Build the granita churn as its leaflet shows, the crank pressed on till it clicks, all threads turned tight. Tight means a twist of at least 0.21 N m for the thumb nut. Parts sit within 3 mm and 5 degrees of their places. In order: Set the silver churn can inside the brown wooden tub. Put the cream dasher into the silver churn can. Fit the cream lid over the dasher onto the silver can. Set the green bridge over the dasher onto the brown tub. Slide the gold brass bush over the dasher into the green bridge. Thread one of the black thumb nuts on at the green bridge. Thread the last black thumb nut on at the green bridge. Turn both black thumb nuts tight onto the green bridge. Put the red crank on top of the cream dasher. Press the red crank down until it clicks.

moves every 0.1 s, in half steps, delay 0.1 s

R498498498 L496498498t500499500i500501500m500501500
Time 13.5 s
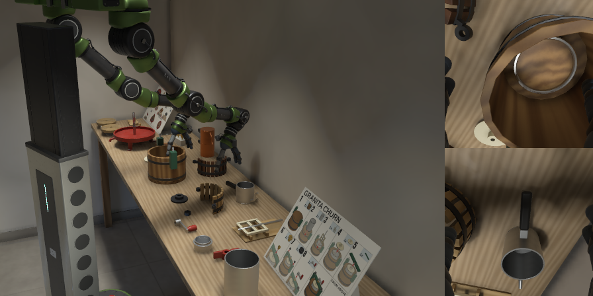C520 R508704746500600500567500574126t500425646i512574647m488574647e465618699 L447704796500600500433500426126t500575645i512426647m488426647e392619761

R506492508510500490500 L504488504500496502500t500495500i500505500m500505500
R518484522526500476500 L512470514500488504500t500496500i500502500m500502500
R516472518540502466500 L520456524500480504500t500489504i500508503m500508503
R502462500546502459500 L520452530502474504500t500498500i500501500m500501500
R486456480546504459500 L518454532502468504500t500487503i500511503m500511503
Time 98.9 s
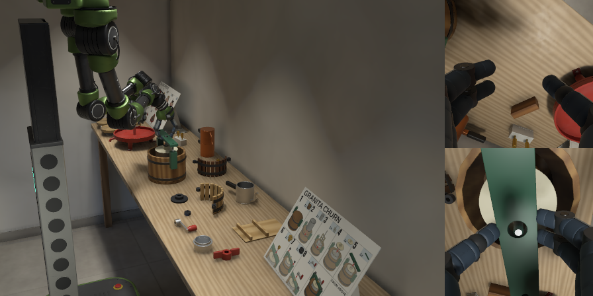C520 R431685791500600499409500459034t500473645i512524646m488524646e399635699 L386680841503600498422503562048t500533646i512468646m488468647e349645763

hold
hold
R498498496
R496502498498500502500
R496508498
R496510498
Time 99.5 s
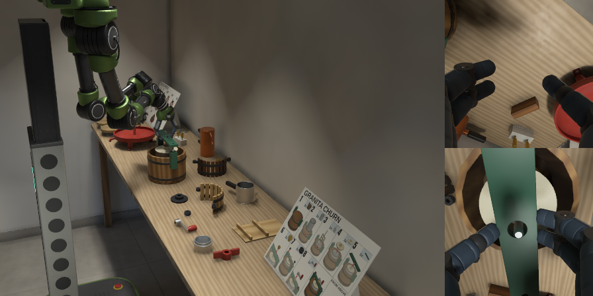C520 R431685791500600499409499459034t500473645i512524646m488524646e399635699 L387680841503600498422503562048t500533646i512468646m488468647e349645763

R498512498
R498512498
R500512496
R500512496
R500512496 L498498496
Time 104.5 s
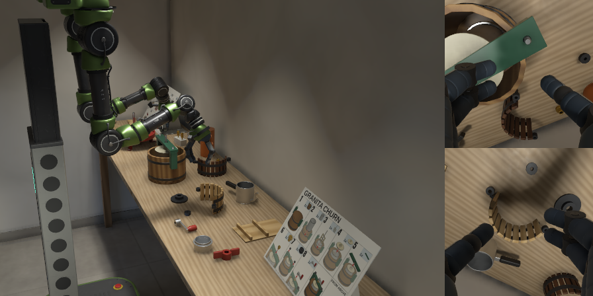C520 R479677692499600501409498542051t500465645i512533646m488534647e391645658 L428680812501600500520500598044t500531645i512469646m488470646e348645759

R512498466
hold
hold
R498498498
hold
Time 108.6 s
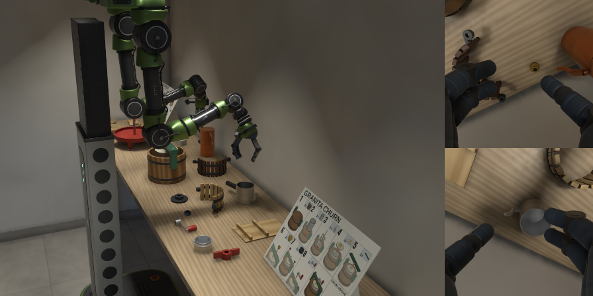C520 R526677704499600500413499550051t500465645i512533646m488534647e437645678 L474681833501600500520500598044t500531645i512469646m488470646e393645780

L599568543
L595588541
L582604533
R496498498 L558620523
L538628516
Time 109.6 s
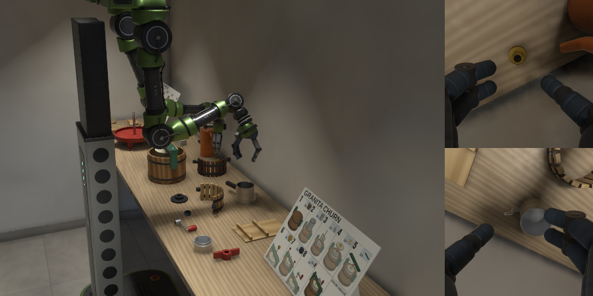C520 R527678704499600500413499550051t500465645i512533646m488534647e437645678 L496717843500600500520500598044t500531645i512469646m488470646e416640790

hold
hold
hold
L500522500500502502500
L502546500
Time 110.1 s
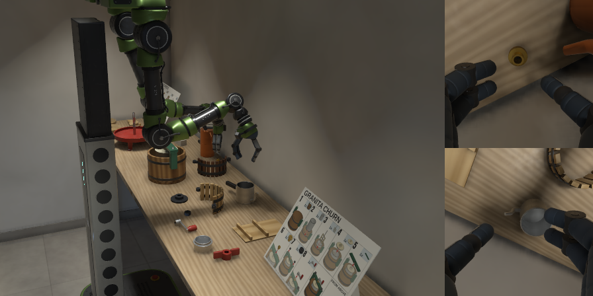C520 R527677704499600500413499550051t500465645i512533646m488534647e437645678 L496718843501600500520500598044t500531645i512469646m488470646e416640790

L502566500
L500572500
L500562500
L498550500
L498530500
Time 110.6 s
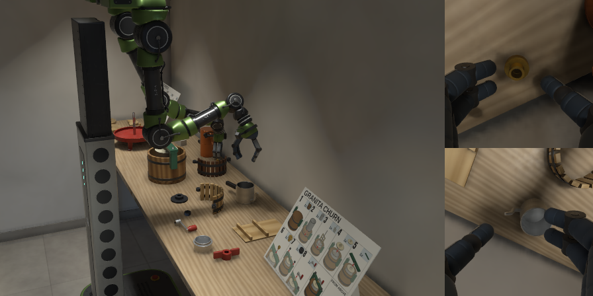C520 R527678704499600500413499550051t500465645i512533646m488534647e437645678 L497731843499600500521500598044t500531645i512469646m488470646e421638793

hold
hold
Lt500496500i500504500m500504500
Lt500489500i500512500m500512500
Lt500489500
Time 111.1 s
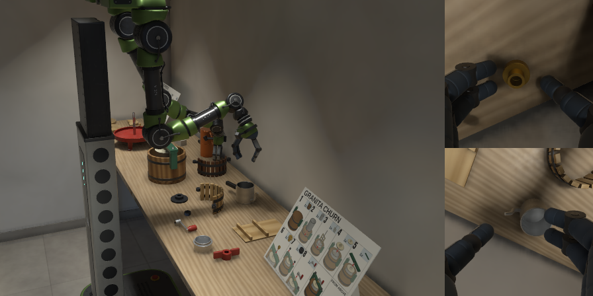C520 R527677704499600500413499550051t500465645i512533646m488534647e437645678 L496734843500600500521500598041t500529645i512471646m488472646e423637794

Lt500489500i500512500m500512500
Lt500497500i500501500m500501500
Lt500496499i500503499m500503499
Lt500498500i500503500m500503500
Lt500496500i500504500m500505500
Lt500497501i500504501
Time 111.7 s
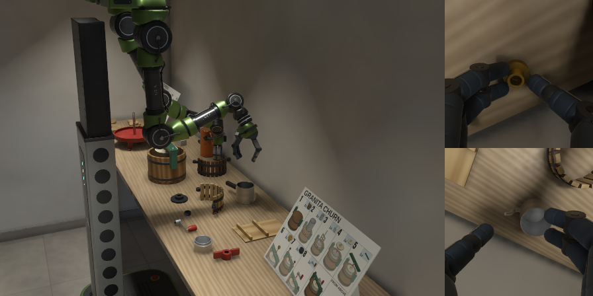C520 R527678704499600500414499550051t500465645i512533646m488534647e437645678 L497734843500600500521500598016t500517645i512483646m488484646e423637794

Lt500499500i500501500m500501500
Lt500496499i500504499m500504499
Lt500491496i500508497m500508497
Lt500488495i500510496m500510496
Lt500491497i500507498m500507498
Lt500492497i500507498
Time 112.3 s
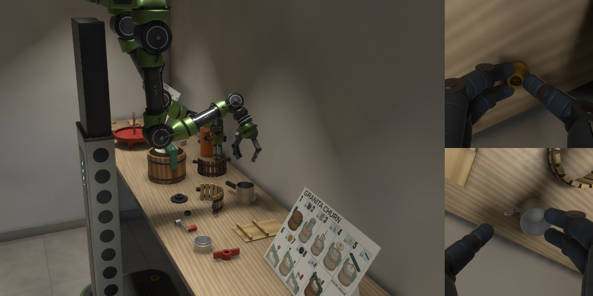C520 R527678704499600500413499550051t500465645i512533646m488534647e437645678 L497734843500600500521500598007t500512644i512487646m488489646e423637794

Lm500507498
Lt500492497i500508497m500508497
Lt500491497
Li500509497
Lt500491496m500508497
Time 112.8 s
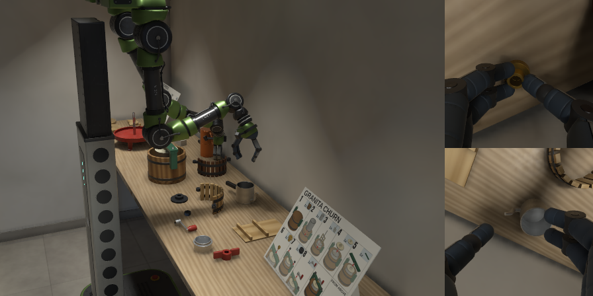C520 R527677704499600500413499550051t500465645i512533646m488534647e437645678 L497734843500600500521500598006t500512644i512487646m488489646e423637794

hold
R498498502502500500500 L498494498t500492497i500507498m500507498
R490492516510500500500 L498470496t500493497
R482486534522502500500 L498442494496500498500i500507497
R471478556534502500500 L500412488488498492500t500494497m500506497
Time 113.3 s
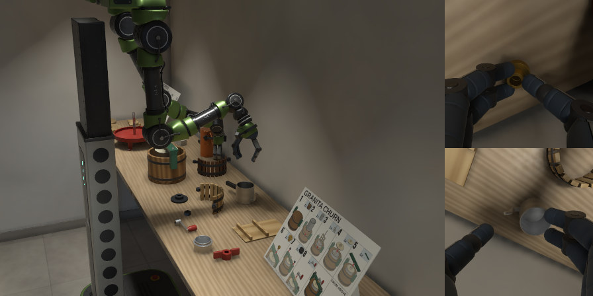C520 R526677705499600501414498550051t500465645i512533646m488534647e437645678 L497733843500600500521500598006t500512644i512487646m488489646e423638793

R463472572542504501500 L500392482478496488500t500495498i500506497
R457468585548502503500 L500378474462494480500i500505498m500505498
R455466589550502507500 L500372468448492475500t500492497i500506498m500506498
R455468591550502509500 L498372462436494471500t500490496i500508497m500507497
R453468591548502513500 L493376456428496469500m500508497
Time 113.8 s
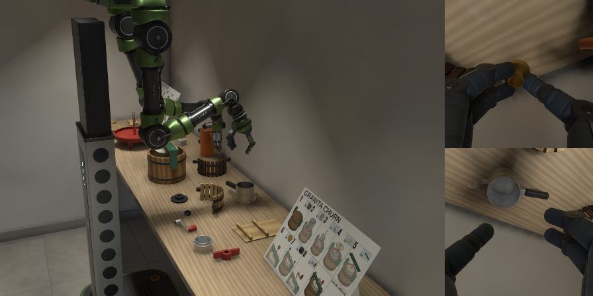C520 R520672720498596528414484549051t500465645i512533646m488534647e433645676 L497712839509598483518515597007t500512644i512488646m488489646e413641791

R453468591546502517500 L491386442420498467500
R453466589544500519500 L487396426414500463500
R453466589542500523500 L485414408410502461500t500491497
R451468589542498525500 L483428394406502461500
R451468587540498528500 L481440386404502461500t500492497m500507497
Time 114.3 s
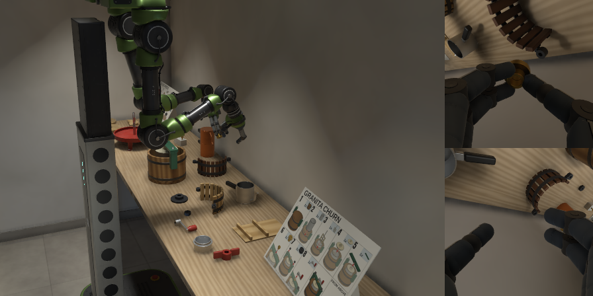C520 R510665741487580558419457540051t500465645i512533646m488534647e433645676 L496689823532567433527562574006t500512644i512488646m488489646e406642792

R449468587538498532500 L481446382402502461500i500507497
R451468585536498534500 L479448380400500461500t500493498m500506498
R453470581532496534500 L479448378399500459500t500494498i500506498
R461474568526496530500 L477450378400500461500m500505498
R469480552520496524500 L477450382404500463500i500505498
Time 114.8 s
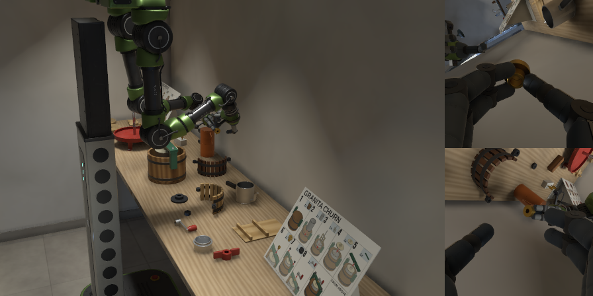C520 R501659757472561574429435527051t500465645i512533646m488534647e435645677 L493678801540509409546584528006t500512645i512488646m488489646e401644789

R480486532512498516500 L479456400416498471500t500495498i500504498m500504498
R488492516 L481466420432498479500t500496499i500504499m500503499
L487478450456498487500
L492490474
L496496490t500496498
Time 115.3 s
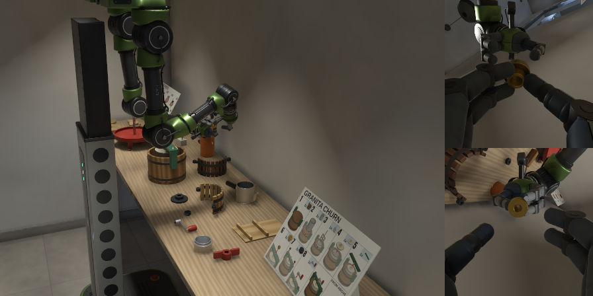C520 R497656764465550579436425520051t500465645i512533646m488534647e437645679 L489668783536454419562577484007t500513645i512487646m488489646e396645783

Lt500497499i500503499m500503499
Lt500498499i500502499m500502499
hold
R496500500502500500500
R490512514504498502500 Lt500496499i500503499m500503499
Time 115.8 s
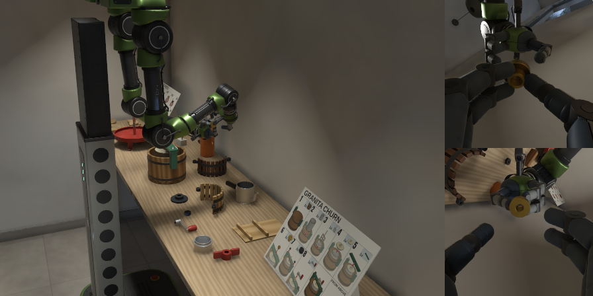C520 R497656764465550579437425520051t500465645i512533646m488534647e437645679 L489668782536450421563575481008t500513645i512487646m488489646e396645782

R482526532508498504500 Lt500494498i500504499m500504499
R477532544508498504500 Li500505498m500505498
R475532546
R477528544 Lt500495498
R480522538 Lt500496499i500504499m500504499
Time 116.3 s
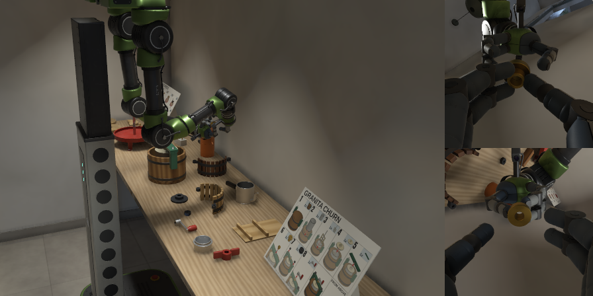C520 R494661770463547580438423516051t500465645i512533646m488534647e437645679 L489668782536450421563575481007t500512645i512487646m488489646e396645782

R486514526 Lm500503499
hold
Lt500497499i500503499
Rt500504500i500496500m500496500 Li500502499m500502499
R498500498t500512500i500488500m500488500 Lt500498499
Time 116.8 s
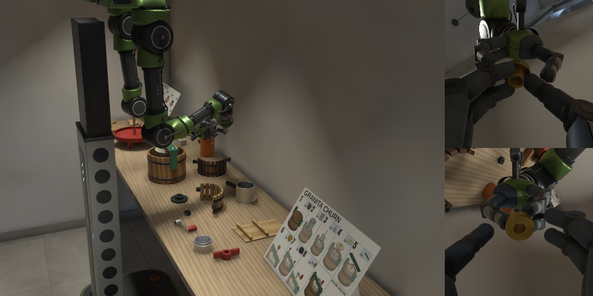C520 R492664775463546581438423516051t500465645i512533646m488534647e437645679 L489668782536450421563575481007t500513645i512487646m488489646e396645782

Rt500512500m500488500 Lt500499500i500501500m500501500
Rt500512500i500488500m500488500
Rt500503499i500498499m500497499 Lt500497499i500502500
Rt500507498i500495499m500494498 Lt500498499
Rt500501500i500499500m500499500 Li500502499
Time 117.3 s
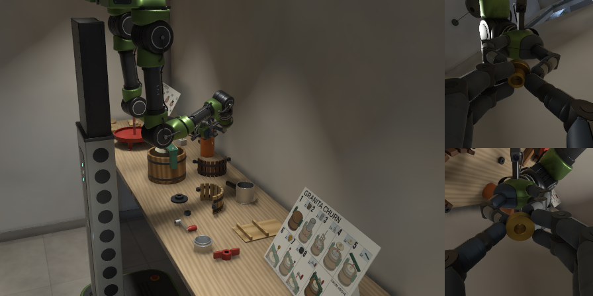C520 R492664775463546581438423516024t500479645i512521646m488520647e437645679 L489668782536450421563575481008t500513646i512487647m488488647e396645782

Rt500506498i500496499m500495499 Li500501499
Rt500510497i500493498m500492498 Lt500499499m500501499
Rt500512495i500491497m500490497 Lt500499500
Rt500511496 Lt500498499
Lt500495498i500504499m500504499
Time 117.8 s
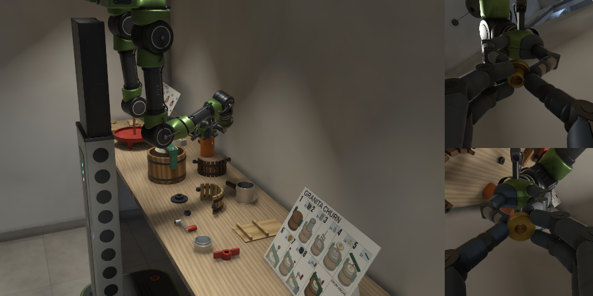C520 R492664775463546581438423516020t500482644i512519646m488518646e437645679 L489668782536450421563575481009t500514645i512487646m488488646e396645782

Rt500510497i500491498 Lt500492497i500506498m500506498
hold
Li500506498
Lt500494498i500505498
Lt500495498m500504498
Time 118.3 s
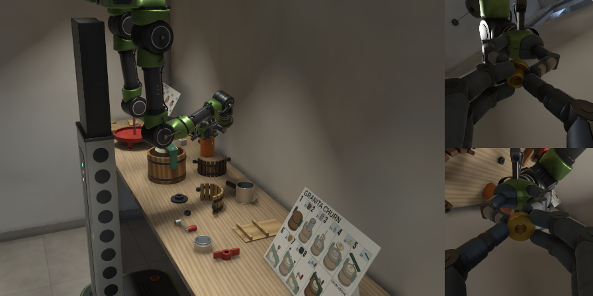C520 R492664775463546581438423516019t500482644i512519646m488518646e437645679 L489668782536450421563575481007t500512645i512488646m488489646e396645782

Lt500496499i500503499m500503499
Lt500499500i500501500m500501500
Lt500501500i500499500m500499500
Lt500502500i500498500m500498500
Lt500503500i500496500m500496500
Lt500504500i500495500m500495500
Lt500508500i500492500m500491500
Lt500507500
Lt500507500
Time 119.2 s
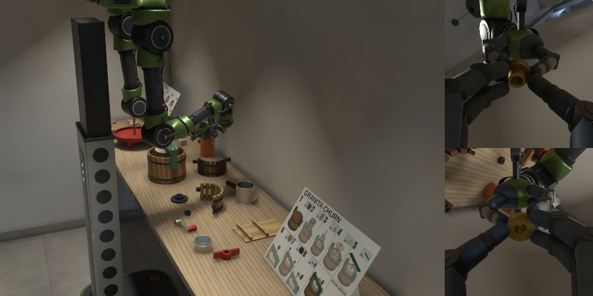C520 R492664775463546581438423516019t500482644i512519646m488518646e437645679 L489668782536450421563575481020t500519645i512481646m488482646e396645782

Lm500497500
L496502502
L488512518
R498496496500498500500 L478520540
R494488484498492494500 L471510558500496500500
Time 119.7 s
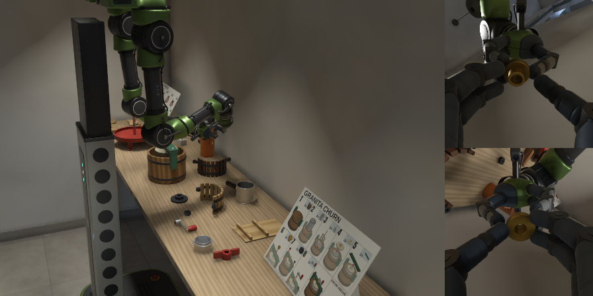C520 R492664775463546581438423516019t500482644i512519646m488518646e437645679 L488669783536450421563575481029t500524645i512478646m488477646e396645783

R486480478496478484500 L463492572502490500500
R452482493490454464500 L451482589502476500500
R414490517485430446500 L439482605502464500500
R382498539481412434500 L429486617500456498500
R371502550481402428500 L425488621500452498500
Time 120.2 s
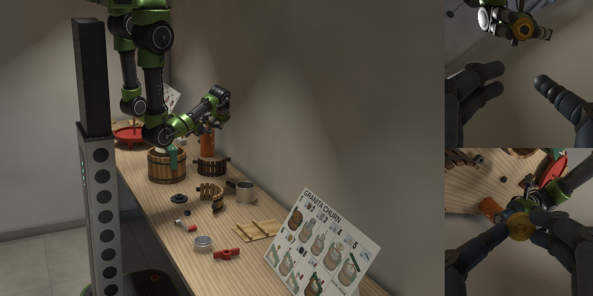C520 R481662775453562562419442497019t500482644i512519646m488518646e437645680 L479668803549451427565576493029t500524645i512478646m488477646e393645782

R367504552481398428500 L423490623500450498500
R365506552483396428500 L423490623500450500500
R363506550483396428500 L421490621498452500500
R361506546485396428500 L419490619498454500500
R361504544485396430500 L417490617498456498500
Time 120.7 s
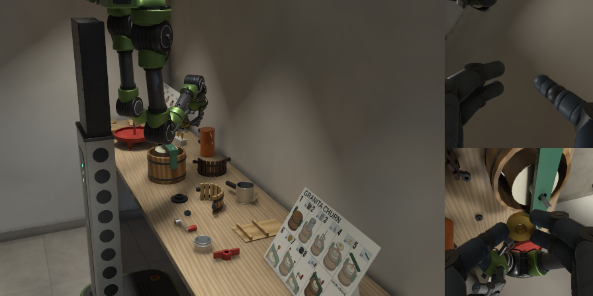C520 R457664784460589524418477447019t500482644i512519646m488518646e438644686 L466666825568451445564576512029t500524645i512478646m488477646e390645779

R362504540485400432500 L417488617500456498500
R378504533485414440500 L415488617500460498500
R402504525489430450500 L417488613500462500500
R438502515494456468500 L425490597500468500500
R468500504 L439490575498476500500
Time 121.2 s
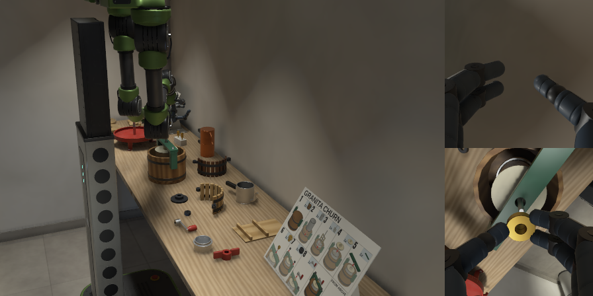C520 R434666791495600499459497409019t500482644i512519646m488518646e434643696 L450664849580451466559575530029t500524645i512478646m488477646e390645783

R488498498 L463492546
L480496522500492500500
hold
hold
hold
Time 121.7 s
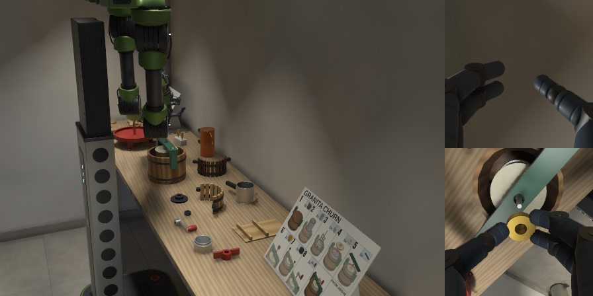C520 R432666791499600498464498407019t500482644i512519646m488518646e433643697 L443664858583451474556576535029t500524645i512478646m488477646e390645787

hold
R498524498
R498546496500500502500t500510497i500491496
R498562496
R498560496
R500542496
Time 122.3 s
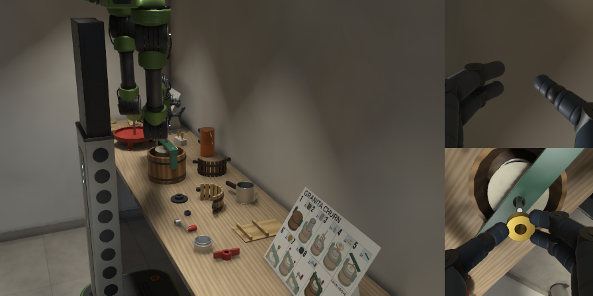C520 R431673792498600498464497407019t500481645i512518646m488518646e433643695 L443664858583451474556575535029t500524645i512478646m488477646e390645787

hold
hold
hold
R498500496
hold
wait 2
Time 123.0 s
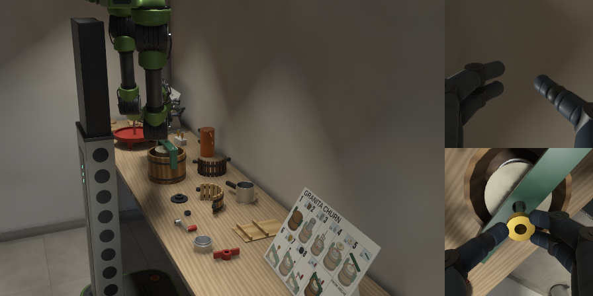C520 R431677791498600498464497407019t500481645i512518645m488518646e434644693 L443664858583451474556575535029t500524645i512478646m488477646e390645787

R500500498
R500506498
R500510498
R500512496
R500512496
R500512496
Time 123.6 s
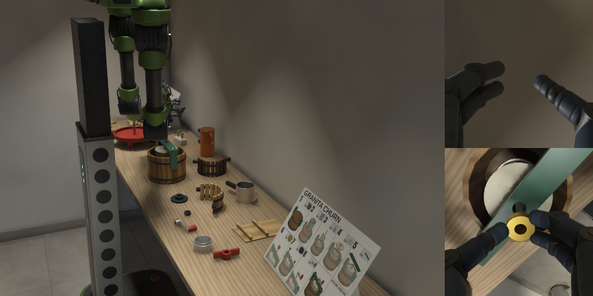C520 R431678791498600498464497407019t500481645i512518645m488518646e434644693 L443664858583451474556575535029t500524645i512478646m488477646e390645787

R500514496
R500514496
R498514496
R498512498
R498512498
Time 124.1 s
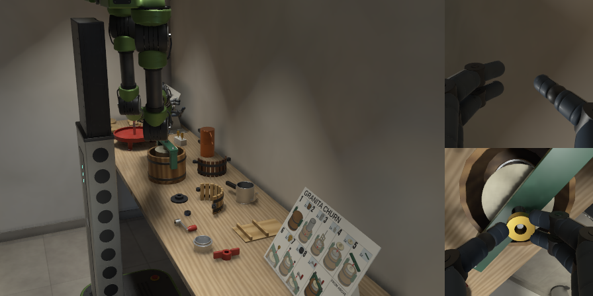C520 R432681791498600498464497407019t500481645i512518645m488518646e434644692 L443664858583451474556575535029t500524645i512478646m488477646e390645787

R500512498
R500512496
R500512496
R500510496
hold
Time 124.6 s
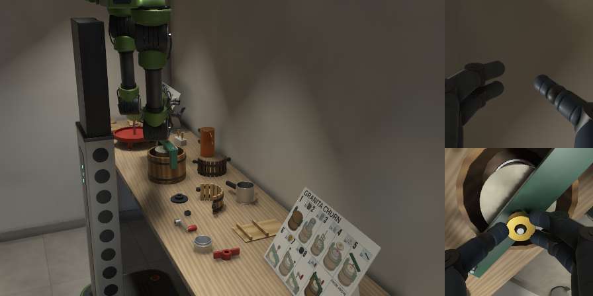C520 R432684791498600498464497407019t500481645i512518645m488518646e434644691 L443664858583451474556575535029t500524645i512478646m488477646e390645787

R498502498
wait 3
R500500498
R500502496500500498500
R500508496500500496500
R500510496i500492498
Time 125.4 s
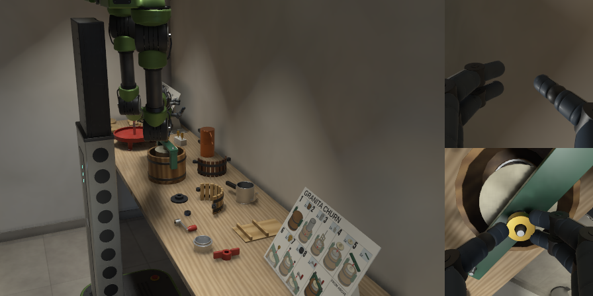C520 R432685791498600498464497407019t500481645i512518645m488518646e434644691 L443664858583451474556575535029t500524645i512478646m488477646e390645787

R500514496
R500514498
R498514498
hold
hold
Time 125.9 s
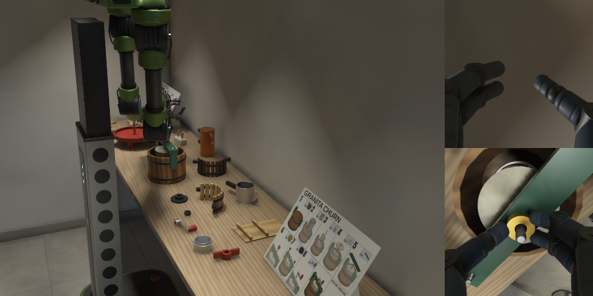C520 R432688791500600498464498407019t500482645i512519646m488518646e434644691 L443664858583451474556575535029t500524645i512478646m488477646e390645787

hold
hold
Rt500508498i500494498m500493498
Rt500503499i500498499m500498499
Rt500499500i500501500m500501500
Rt500498500i500502500m500502500
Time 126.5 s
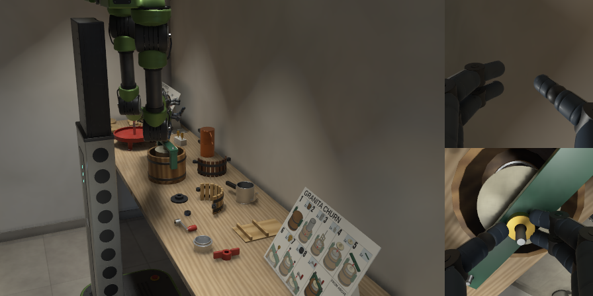C520 R432688791500600498464498407020t500481645i512519646m488518646e434644691 L443664858583451474556575535029t500524645i512478646m488477646e390645787

Rt500497500i500503500m500503500
Rt500496500i500504500m500504500
Rt500494500i500506500m500506500
Ri500504500
hold
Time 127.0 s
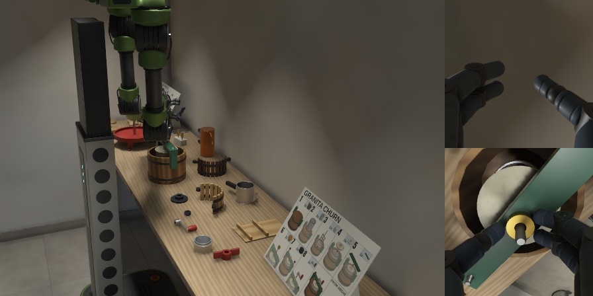C520 R432688791500600498464498407030t500476645i512524646m488523646e434644691 L443664858583451474556575535029t500524645i512478646m488477646e390645787

hold
R500494496t500499500 L500498498496500500500t500505500i500495500m500495500
R500468496 L502506498476492504500t500506500i500493500m500494500
R508442494500502500500 L504516498450484509500i500494500m500494500
R538434480502510500500 L506528498422474513500
R576446461502518500500 L506536498402466515500
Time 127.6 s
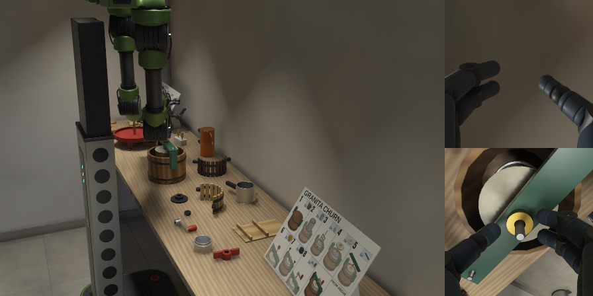C520 R432685791500600498464498407036t500473645i512526646m488526646e434644691 L444665858585450482553580528040t500529645i512472647m488472647e390645784

R607468445502528500500 L508540498390460515500
R625486434502534500500 L508542500384458515500
R631494430500538500500 L508542502382458513500
R633500428500538498500 L508542504382456513500
R633500430500540498500 L506544508382454511500
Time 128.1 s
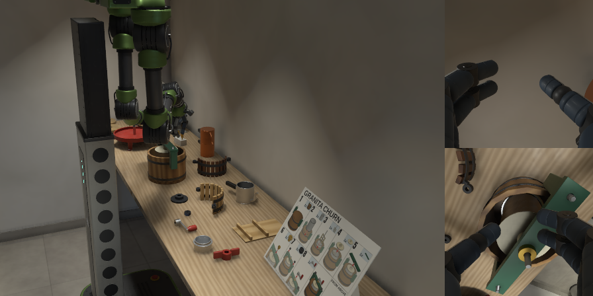C520 R452678782499600499448499415036t500473645i512526646m488526646e436645684 L446673860587466536543587477042t500530645i512471647m488471647e390644764

R633500428500540498500 L506544508382452511500
R633498428500542498500 L506544506384450511500
R631500426500542498500 L508544504386448511500
R631500424500544498500 L508544498388442511500
R631500424500544498500 L508544494392436511500
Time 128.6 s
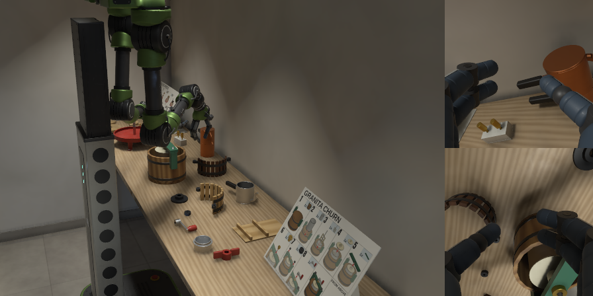C520 R478678768499600500426499432036t500473645i512526646m488526646e436645679 L447683863570518569552553434042t500530645i512471647m488471647e386641753

R631498422498544498500 L506546490394430511500
R629498422498542498500 L506548488398424511500
R629498420498542498500 L506554486404418511500
R629498420498542500500 L508562486408412511500
R629498420498540500500 L506574488412408513500
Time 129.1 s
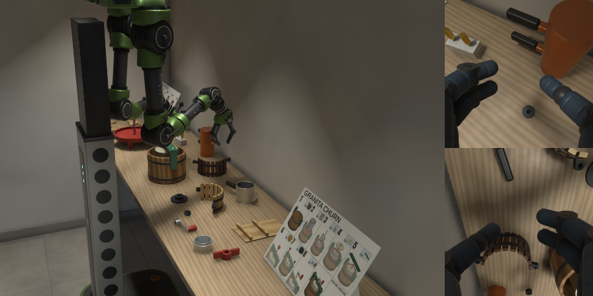C520 R504678753499600500410499457036t500473645i512526646m488526646e437645680 L448694861533572561581511443042t500530645i512471647m488471647e382642759

R625498422498538500500 L506582490418404515500
R609498429498532500500 L506590492422402517500
R587498441498526498500 L504590492428402517500
R556498461500518498500 L502580492440412517500
L500562490452430515500
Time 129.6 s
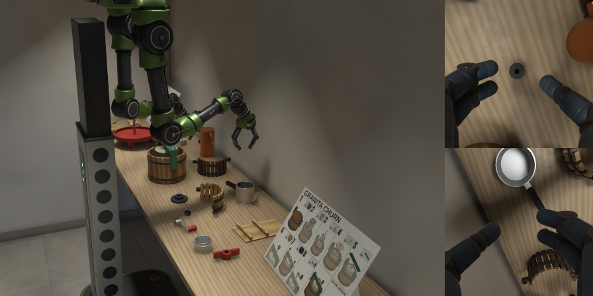C520 R528678738498600499402497480036t500473645i512526646m488526646e445644685 L449711859496598520600504501042t500530645i512471647m488471647e388645775

L500538492470454508500
hold
hold
hold
hold
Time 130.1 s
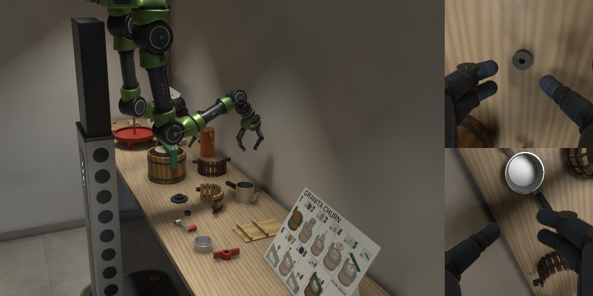C520 R531678736498600500401498485036t500473645i512526646m488526646e447644685 L449720857487599496594513531042t500530645i512471647m488471647e393645783

hold
L498524498
L496548498500500502500
L496568496
L496572496
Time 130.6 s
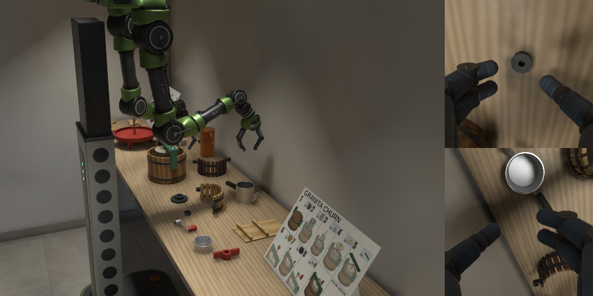C520 R532678736498600499401498485036t500473645i512526646m488526646e447644685 L448726857486599496594514531042t500530645i512471647m488471647e394645784

L498564496
L498550498
L498530498
L498516498
hold
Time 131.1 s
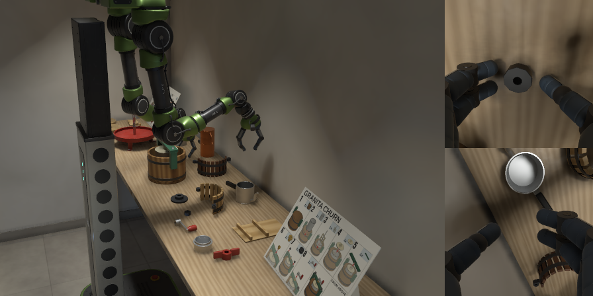C520 R532678736498600499401498485036t500473645i512526646m488526646e447644685 L448735857486599496594514531042t500530645i512471647m488471647e396644787

Lt500497500i500504500m500504500
Lt500489501i500511500m500511500
Lt500497500i500503500m500503500
Lt500492498i500506498m500506498
Lt500487496i500510497m500510497
